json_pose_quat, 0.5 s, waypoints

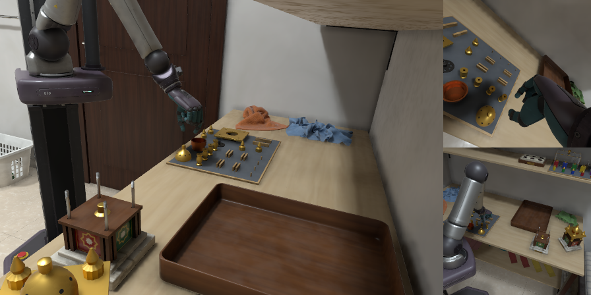R 374 357 135, 0 0 -100, 78 63 0, 17, tips 15 24 124, 15 69 125, 6 43 73, -10 40 65, -22 39 59. Camera 1263 -113 472, -77 52 -37, 53 84 8
{"arm": {"position": [0.374, 0.357, 0.135], "rotation": [0.002, -0.431, -0.902, 0.000], "gripper": 0.017, "thumb": [0.015, 0.024, 0.124], "index": [0.015, 0.069, 0.125], "middle": [0.006, 0.043, 0.073], "ring": [-0.010, 0.040, 0.065], "little": [-0.022, 0.039, 0.059]}}

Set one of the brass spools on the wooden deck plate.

{"arm": {"position": [0.306, 0.508, 0.093], "rotation": [0.001, -0.500, -0.866, -0.001], "gripper": 0.020, "thumb": [0.015, 0.022, 0.124], "index": [0.015, 0.071, 0.125], "ring": [-0.010, 0.040, 0.066], "little": [-0.021, 0.038, 0.059]}}
